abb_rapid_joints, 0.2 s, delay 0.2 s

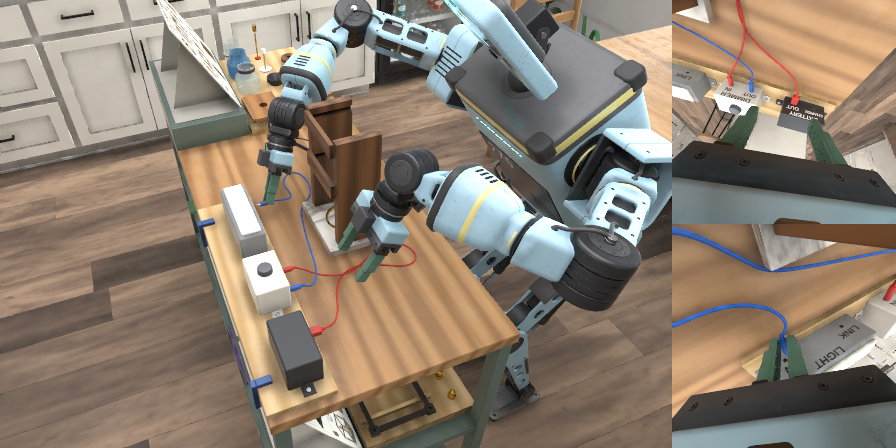R joints -32 139 48 92 110 -32 44, 651 -218 46, 41 36 -84, -1 92 39, 11. L joints 138 41 -90 105 -100 80 -113, 595 168 173, 47 -7 -88, 0 100 -8, 70. Torso joints 314. Base. Camera 880 822 906, -27 -69 -67, -93 38 -2
T_ROB_R: MoveAbsJ [-32.3,139.1,48.0,92.0,110.3,-32.0,44.0], vmax, fine, tool0;
T_ROB_R: g_MoveTo 10.5;
T_ROB_L: MoveAbsJ [138.2,40.9,-90.4,105.0,-100.0,80.2,-113.2], vmax, fine, tool0;
T_ROB_L: g_MoveTo 69.7;
Set_torso [313.7];
Set_base [0.0,0.0,0.0];

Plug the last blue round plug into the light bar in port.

T_ROB_R: MoveAbsJ [-33.9,139.4,49.4,88.8,112.4,-33.5,41.1], vmax, fine, tool0;
T_ROB_R: g_MoveTo 0.0;
